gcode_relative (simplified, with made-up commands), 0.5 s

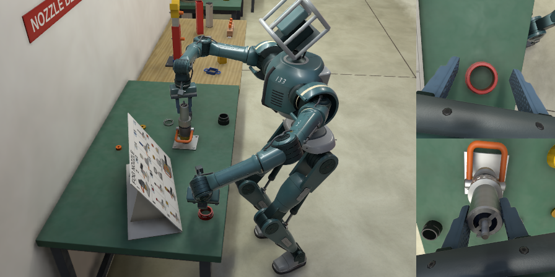R 477 -130 182, 0 -1 -100, 99 -11 0, 40. L 517 323 64, -21 -49 -84, -92 39 0, 71. Base. Camera 803 1318 1114, -23 -77 -59, -96 30 -1

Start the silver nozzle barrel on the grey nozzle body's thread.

T1 G91 G1 X-1.6 Y1.1 Z-0.9 A0.4 B-0.4 C-58.4 S29.6
T2 G91 G1 X0.3 Y0.3 Z0.1
